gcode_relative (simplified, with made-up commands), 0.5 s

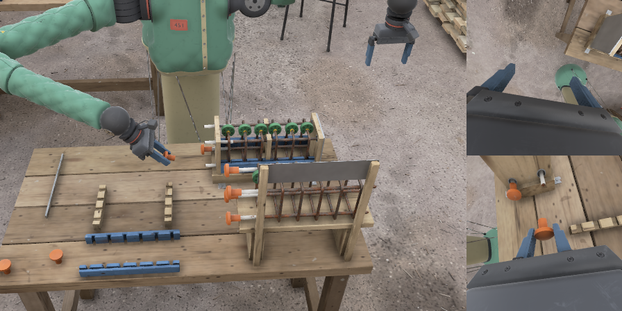R 669 -118 84, 3 66 -75, 100 -5 0, 35. L 556 605 330, 0 0 -100, 0 -100 0, 110. Base. Camera 1837 -66 1154, -73 10 -68, 13 99 2

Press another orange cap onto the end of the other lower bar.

T1 G91 G1 X15.9 Y47.9 Z-10.8 A14.8 B-0.7 C-0.3 S0.2
